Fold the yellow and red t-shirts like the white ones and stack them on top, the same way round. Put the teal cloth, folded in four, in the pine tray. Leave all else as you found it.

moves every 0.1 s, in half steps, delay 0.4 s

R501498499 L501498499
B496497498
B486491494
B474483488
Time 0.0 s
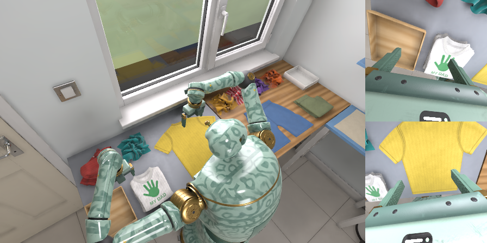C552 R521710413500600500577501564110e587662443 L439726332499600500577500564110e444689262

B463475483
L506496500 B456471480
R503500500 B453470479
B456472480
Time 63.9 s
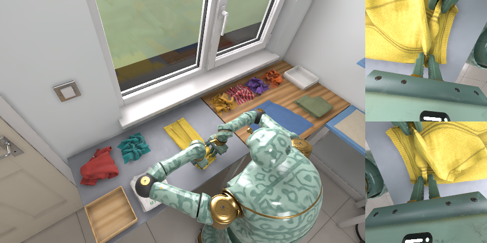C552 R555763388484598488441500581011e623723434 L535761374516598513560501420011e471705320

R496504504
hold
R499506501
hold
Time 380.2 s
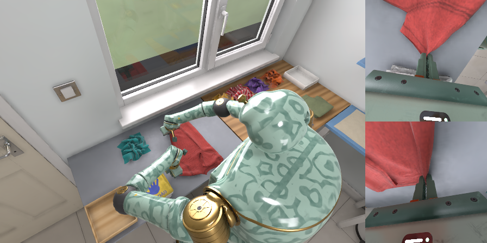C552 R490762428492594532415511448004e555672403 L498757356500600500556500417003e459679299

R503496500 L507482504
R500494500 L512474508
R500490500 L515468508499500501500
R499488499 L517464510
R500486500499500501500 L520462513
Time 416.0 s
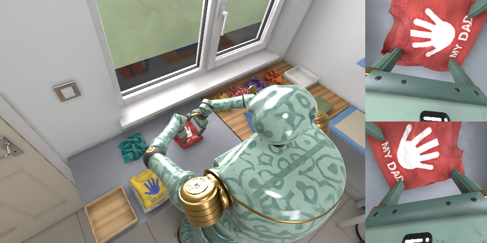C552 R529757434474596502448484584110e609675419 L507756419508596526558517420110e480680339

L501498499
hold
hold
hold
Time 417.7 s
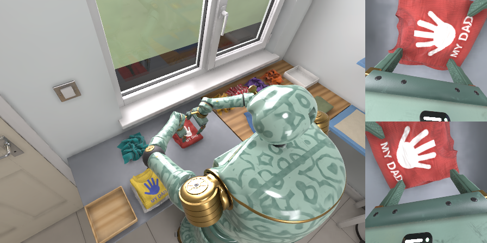C552 R529754435474596503448483584106e608674420 L506753420508596526558517420104e479679340

R517494464503500497489 L524494468497500503489e488492495
R519498461503500494500 L525496463496500504500
R519500464503500494492 L525498466496500504492
R518506468 L523508469
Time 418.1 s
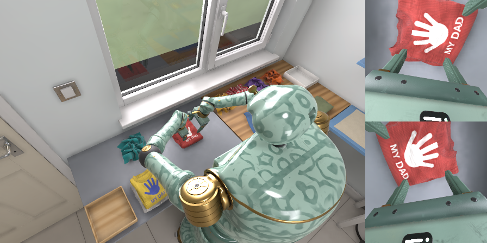C552 R530749432475597505449482584085e611671421 L508748417506597526558518420085e476677339

R517514472500500500496 L519514474500502500496
R515516478 L513516477
R510516483e506504500 L510514483500500500500
R507510490 L507510490
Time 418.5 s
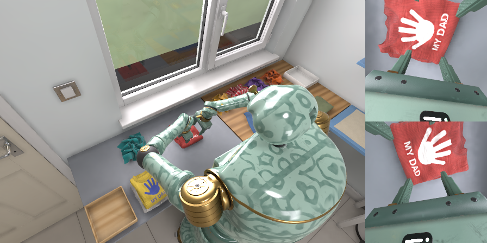C552 R534749424478597507448482584066e614671422 L513748410503597523557517420066e474676338

hold
R501498499
hold
hold
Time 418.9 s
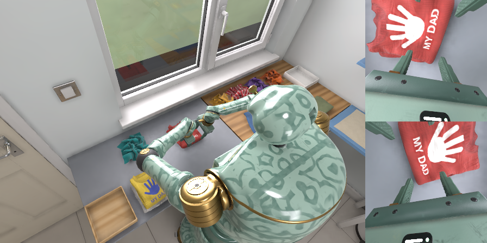C552 R537752420477597507448482584062e616673421 L516751406503597524557518420062e473679336

R501504499 L500504497
R503508497 L501508496
R504512496 L503512494
R504516496 L503516494
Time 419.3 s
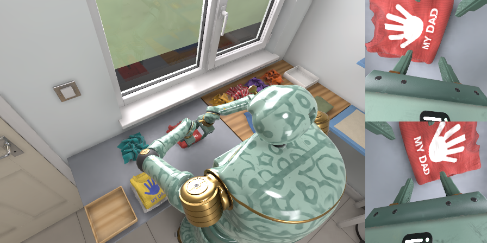C552 R537752420477597506448482584062e616672421 L516751406503597523557517420062e474679336

R501520496 L501520496
R501520496 L503520497
R501520496499498499500 L503518497
R501518499 L503518497
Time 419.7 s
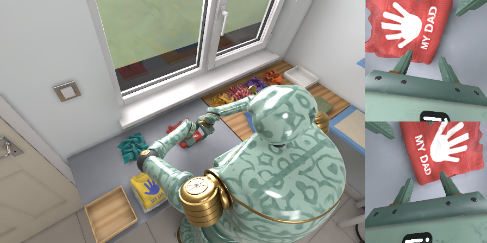C552 R538754419477597506448482584062e617673421 L516753405503597523557517420062e474680335

R500516500500500500500 L501516499
R500512500 L500512500
R501506499 L500506500499500501500
hold
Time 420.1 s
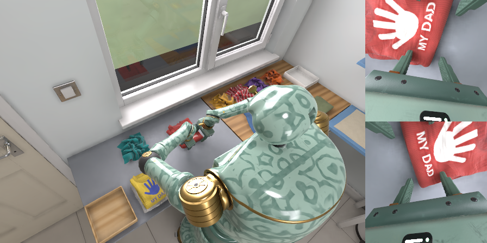C552 R538759418478597506447483583062e616676419 L517758405503597523557517420062e475682335

hold
R500500500
hold
R500502500 L500502500
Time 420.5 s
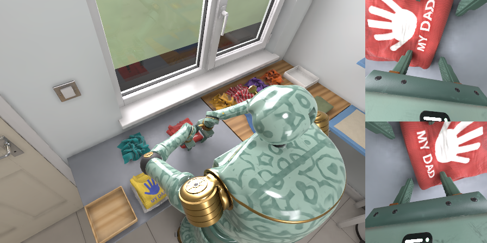C552 R538761418478597506448483583062e615677419 L517760405503597523557517420062e477683335

R500504500 L500504500
R499504499 L500506500
R499504499 L500506500
R500504500
R500504500
hold
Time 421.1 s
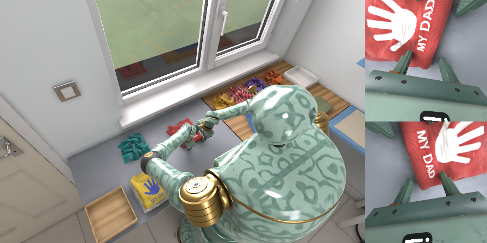C552 R538762419478597506448483583062e615677418 L517760405503597523557517420062e477683335

R499506501500500500496 L500506500500500500497
R497504503 L500506503
R496504507501500501496 L497504506503500500495
R496502507 L496504507
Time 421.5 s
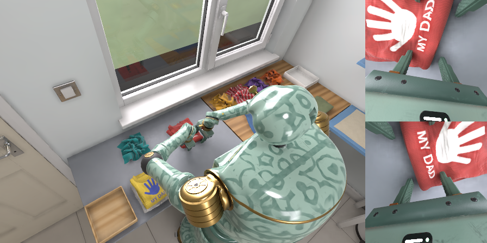C552 R538762418478597506448483583062e615678418 L517761405503597522557517419062e477683335

R497502506501500501495 L496502507501500501496
R496502507 L495504509501500501500
R496502504500500500496 L496502507503500500495
R495502506
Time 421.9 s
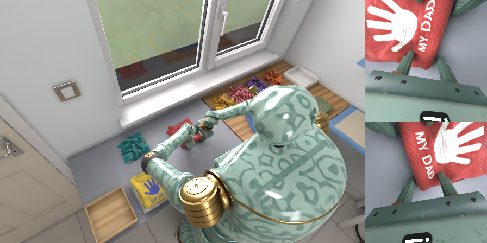C552 R538762419478597505447484583055e615678418 L517761405504597522557516419055e478684335

R496502504501500501495 L497502506501500501496
R496502504
R497502503500500500497 L497502506500500500494
R496502504 L497504506
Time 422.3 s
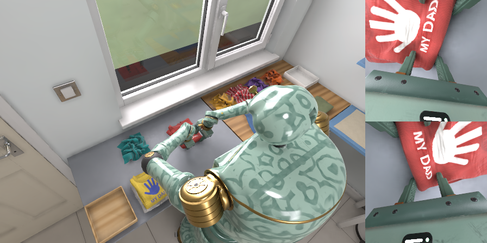C552 R537762420478597505447484583047e614678418 L516761406504597523557517419047e478684335

R496502504500500500495 L497502503500500500497
R496502504 L497502506
R497502506500500500496 L499502504500500500496
R497502506 L497502506
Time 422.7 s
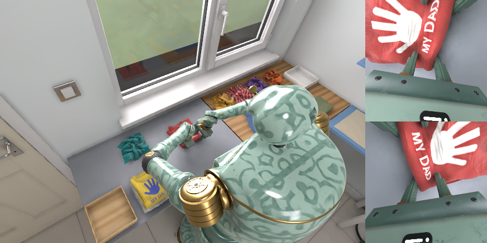C552 R536762420478597506447483583039e614678418 L516761407503597522557517419038e478683336

R497504503500500500496 L497504503500500500496
R497504503 L497504503
R497504503500500500495 L497504503500500500496
R499502504 L496502504
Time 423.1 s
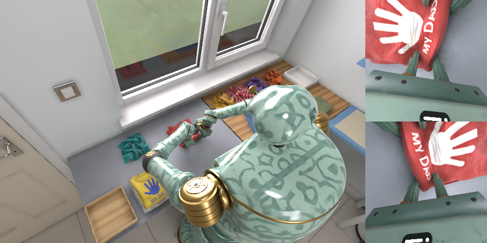C552 R536762421478597506447483583031e613678418 L515761408503597523556517419031e479683336

R500504503500500500496 L497504503499500499495
R499504504 L497504503
R497504503499500499495 L497504503499500499495
R497504503 L496504504
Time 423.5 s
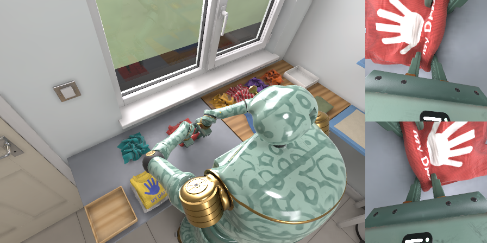C552 R535762422478597506448483583024e612678418 L514761408502597523556518419024e479683336

R499504504500500500494 L497504503500500500494
R499504504 L497504503
R499506504500500500494 L497506503500500500495
R499504504 L496504504
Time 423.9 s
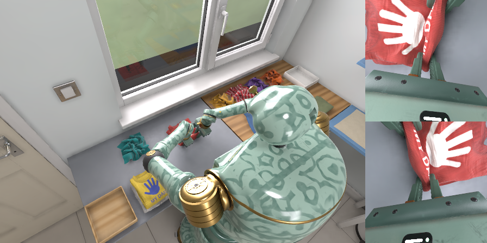C552 R534762423478597506448483583018e612678418 L514761409503597523556517419018e479683337

R499504504499500499494 L497506503499498499494
R497504506499500499494 L496504504499498499494
R497504506500500500495 L496504504497500500495
R499504504500500500495 L496506502499500501495
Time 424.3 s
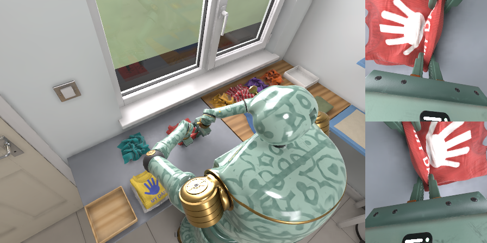C552 R534762424477597506448482583012e612678418 L514761410503597524556518419013e479683337

R500506503500500500495 L497506500500500500495
hold
hold
hold
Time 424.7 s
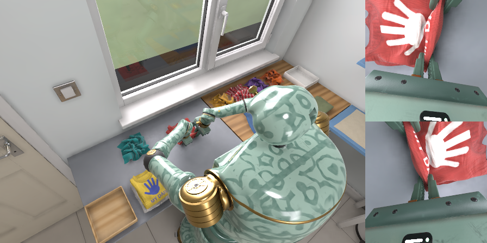C552 R533762424477597506448482583010e611678418 L513761411503597523557517419010e480683337

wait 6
R501494501 L497494500
R500480503501500499500 L496480502500500503500
R499468507 L496468504
R497458506503502500500 L497458506503500503500
R496448507504502501500 L496450507
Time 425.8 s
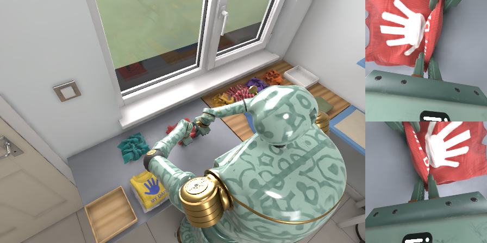C552 R533762424477597506448482583009e611678418 L513761411503597523557517420010e480683337

R496444507504502501500 L492444509503498503500
R492440512504500504500 L491442513504498504500
R489440515506500505500 L491440516509498505500
R488436519509502505500 L488436519509498505500
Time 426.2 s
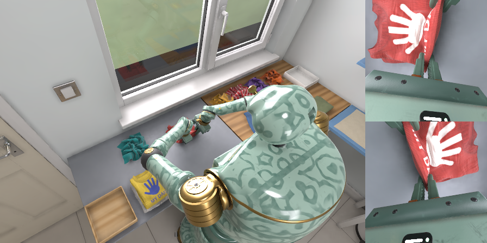C552 R533756425477597507448481583009e612675420 L512755412502597524557519420010e477680338

R487436520509502505500 L487436520509498505500
R485434522509502505500e501462514 L487434523509500505500
R486432525509502505500 L486434525510498507500
R487430523509502505500 L485432522510498507500
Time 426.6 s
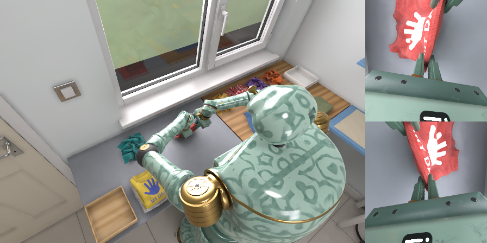C552 R531744428475596511449477583009e614669423 L510743414499596528557523421010e473674339

R487430520509502505500 L487430520509498505500
R487430518509502505500 L488430519507498507500
R488432516509502505500 L488430519507498507500
R491434516509500505500 L490434517509498505500
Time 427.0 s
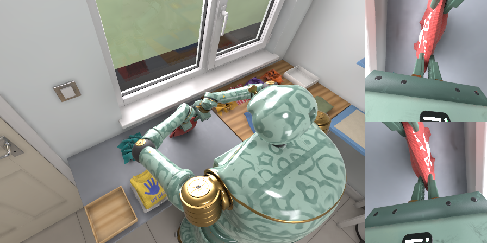C552 R528730433471594518451470582009e614662426 L508729419495594534557531424010e470667341

R491436516509500505500 L491436516507500504500
R491440513507502504500 L492442515507500504500
R492444512506502503500 L492444515506498505500e496462507
R493450510506500503500 L492450512506498505500e496464507
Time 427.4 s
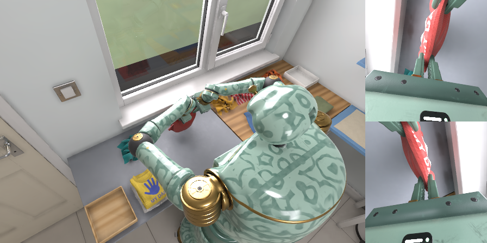C552 R525716436468592523454463581009e614655427 L505715423490592539556537426010e468660342

R495456509506500503500 L495456509
R496464507504502504500 L496464507504500501500
R495470506e499480501 L496470504504500501500
R499484501501500501500 L499484501
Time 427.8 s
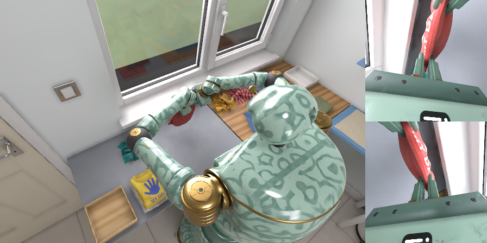C552 R523703440465589528456458579009e614649429 L503702426487589544555543429010e467653344

hold
hold
R500500500
hold
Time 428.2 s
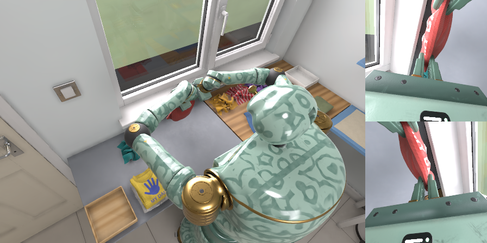C552 R522696441463588531457455578009e614645429 L502695428486588546555545430010e466648344

hold
hold
hold
B497503500
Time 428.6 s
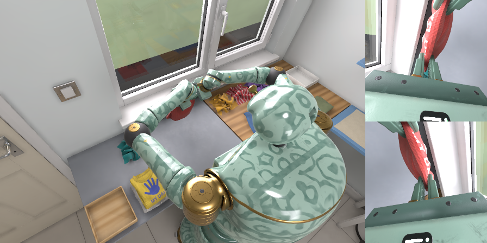C552 R522695442463588531457454578009e614645429 L502694428486588546555546430010e466647344

B493508500
B489514501
B484519502
B479524502
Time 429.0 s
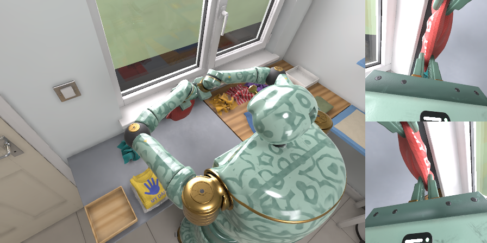C552 R522695442463588531457454578009e614645429 L502694428486588546555546430010e466647344

B476529502
B472533502
B469537502
B467539503
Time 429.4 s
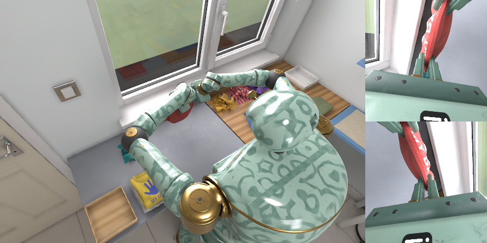C552 R519695435463588531457454578009e612645423 L499694422486588546555546430010e464647338

B465541503
B464543503
B464544503
B464543503
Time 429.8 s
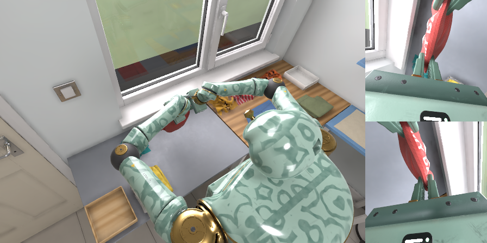C552 R513695418463588531456454577009e606645406 L493694404485588546555546430010e458647320

B465541503
B466540503
B468538503
B470535502
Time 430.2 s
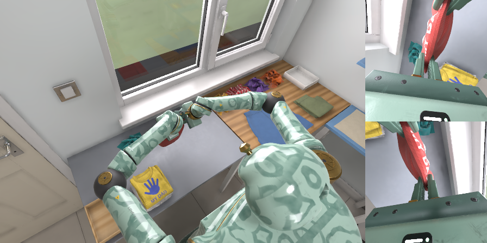C552 R505695395463588530455454577009e598645384 L486694381485588546556546431010e451647297

B474531502
B477527502
B481522502
B486517501
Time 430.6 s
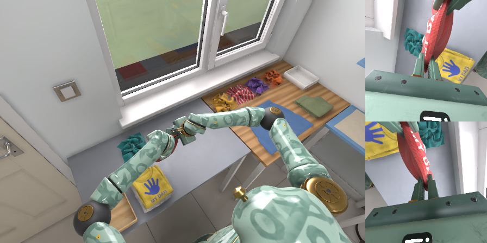C552 R498695373462588530455454577009e591645364 L479694359485588546557546431010e445647275

B490512501
B495506500
hold
hold
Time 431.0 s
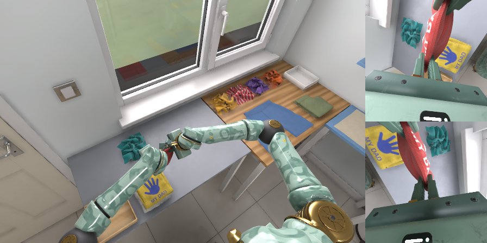C552 R493695358462588530454454576009e586645349 L474694344484587546557546432010e441647260

hold
hold
hold
hold
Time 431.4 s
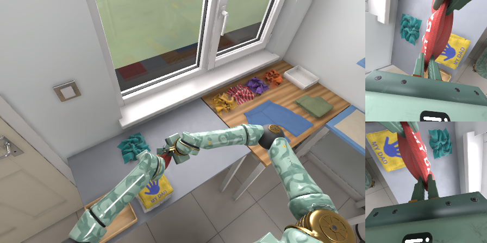C552 R492695354462588530454454576009e585645345 L472694340484588546557546432010e439647256

hold
hold
R496498499 L496498499
R490498499 L489498501
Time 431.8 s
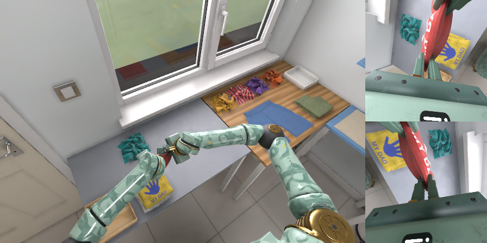C552 R492695354462588530454454576009e585645345 L472694340484588546557546432010e439647256

R483500501 L483500501
R480500501 L480500501
R477500501 L477500501
R477500501501502501500 L476500503
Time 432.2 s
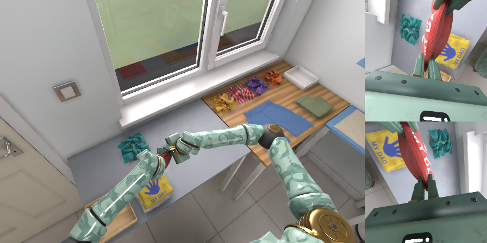C552 R492695355462588530454454576009e584645345 L472694340484588546557546432010e439647256

R476500503 L475502504
R475502504 L472502504501502501500
R472502504 L471502506
R471504506501502501500 L472502507
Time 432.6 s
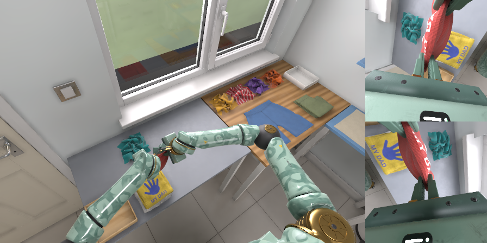C552 R488695355462588530454454576009e580645345 L468694341484588546557546432010e438648254

R474504508 L474504508
R472506510 L472508510
R472512513 L471512511
R471520514 L470518516
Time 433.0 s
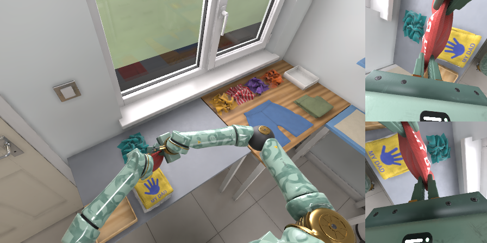C552 R482696356462588530455454577009e575646344 L462695342484587546556546431010e436648252

R472526515 L471524517
R477528514 L477528514
R485530508 L485530508503500500500
R492530500 L493530502
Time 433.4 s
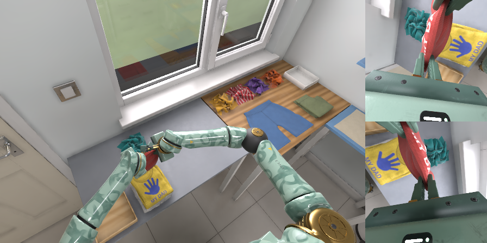C552 R476698358462587531456454577009e569647342 L456697344485587546556546431010e436649252

R501530493501500501500 L501530493503500503500
R508530488503500503500 L506530487503500503500
R513526485503502503500 L510526483
R515518481 L513520480501500501500
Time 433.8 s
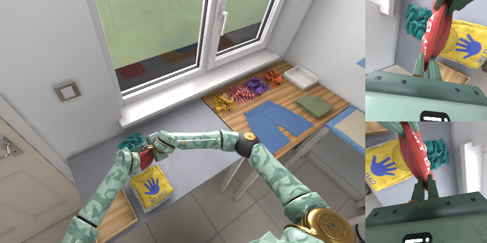C552 R471704361462587531456454577009e564650339 L451702347485587546556546431010e437653252

R515514478501500501500 L515514478
R516512477501500501500 L516514477501500501500
R516510477 L516512477
R515510478501500501500 L516510477
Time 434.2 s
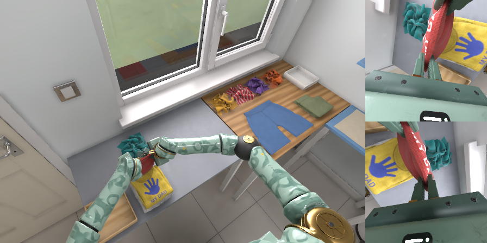C552 R472710359461586532457452576009e565655339 L452709345484586548556548432010e437657250

R513512480 L513510480
R513510482 L512510481
R512508481 L512510481
R509506484 L510508483
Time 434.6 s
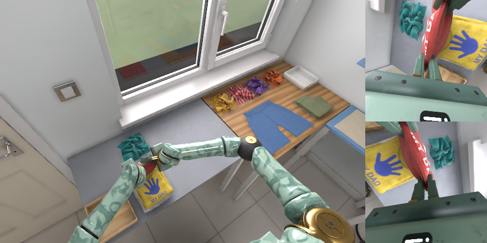C552 R475713354461586533457451576009e568656339 L455712340483586549555549433010e435659247

R509506487 L508506485
R507506490 L507504490
R505504494
R503500497
